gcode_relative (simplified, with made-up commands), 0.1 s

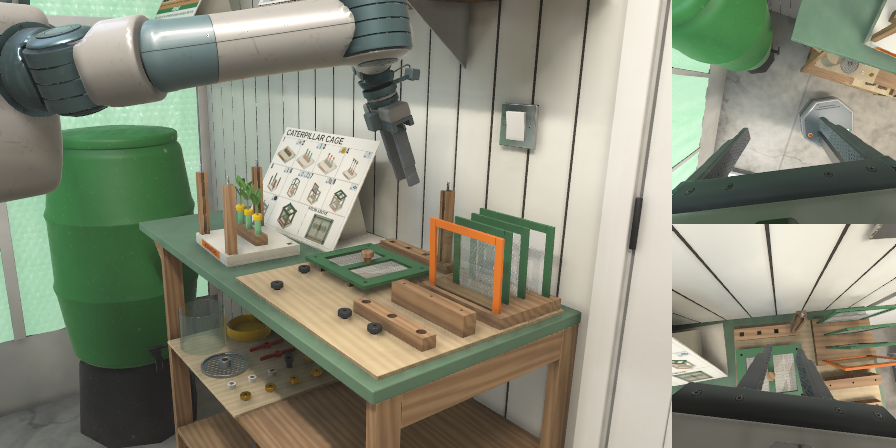R 658 -500 220, 28 -21 -94, -63 -78 -2, 45. L 397 419 339, 0 0 -100, 0 -100 0, 128. Base. Camera -484 -1012 456, 83 50 -26, 52 -86 0

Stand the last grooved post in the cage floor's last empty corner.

T1 G91 G1 X5.8 Y-12.7 Z-2.9 A-0.7 B-0.7 C2.4 S45.3
T2 G91 G1 X-0.1 Y-0.3 Z0.1
